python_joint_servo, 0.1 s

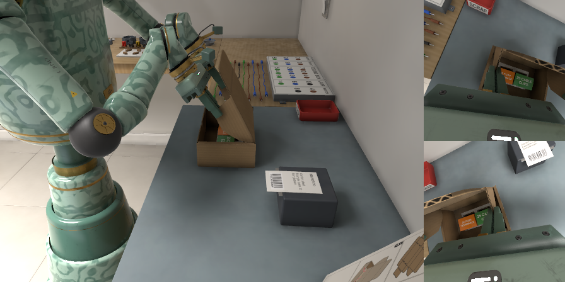R joints 41 14 -65 114 53 -129 120, 438 -33 159, 60 -2 -80, -11 -99 -6, 2. L joints 33 36 -52 127 54 -117 107, 437 168 160, 59 3 -81, 13 -99 5, 2. Torso joints 438. Base. Camera 506 -801 518, -9 86 -50, 100 10 -2
right.servo_j([0.716, 0.248, -1.133, 1.992, 0.925, -2.249, 2.095])
right.gripper.move(0.002)
left.servo_j([0.568, 0.629, -0.905, 2.223, 0.943, -2.047, 1.863])
left.gripper.move(0.002)
torso.move(0.438)
base.move(0.000, 0.000, 0.000)

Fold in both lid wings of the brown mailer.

right.servo_j([0.685, 0.313, -1.307, 2.040, 0.612, -2.107, 2.127])
right.gripper.move(0.000)
left.servo_j([0.456, 0.699, -1.019, 2.272, 0.532, -1.823, 1.848])
left.gripper.move(0.000)
